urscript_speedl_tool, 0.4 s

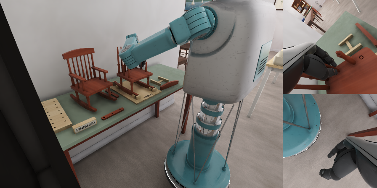R 613 802 970, 50 75 -44, -55 67 50, 24, tips 15 19 124, 16 74 126, 6 43 74. L -1 360 1083, -9 99 7, -59 0 -80, 3, tips 16 -37 125, 24 -55 126, 7 -56 126. Base. Camera 1260, 0 49 87, 100 0 0

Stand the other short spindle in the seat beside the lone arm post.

speedl(in_tool([0.000, 0.000, 0.000, 0.00, 0.00, 0.00]), a=5) # right
rq_move(190) # right
set_thumb([0.000, 0.000, 0.000]) # right
set_index([0.000, 0.000, 0.000]) # right
set_middle([0.000, 0.000, 0.000]) # right
speedl(in_tool([-0.008, -0.003, 0.005, -0.03, 0.20, 0.00]), a=5) # left
rq_move(255) # left
set_thumb([0.000, 0.000, 0.000]) # left
set_index([0.000, 0.000, 0.000]) # left
set_middle([0.000, 0.000, 0.000]) # left
set_base([0.000, 0.000, 0.000])
